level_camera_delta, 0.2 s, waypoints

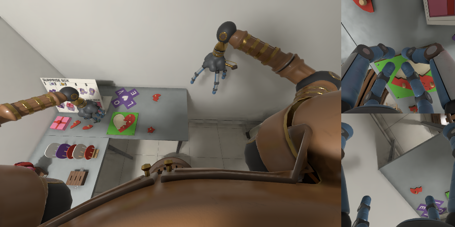R 252 556 569, 0 100 0, -98 0 -19, 195, tips 0 -110 179, 109 0 179, 0 109 179, -109 0 179. L -553 779 395, 1 100 0, -39 0 92, 25, tips 0 23 179, 22 0 179, 0 -22 179, -22 0 179. Base. Camera 1686, 0 88 48, 100 0 0

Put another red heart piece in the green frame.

R500500500500500500500t500500500m500500500r500500500 L453503487500492500500i499500500m500500500r500500500 B500500500
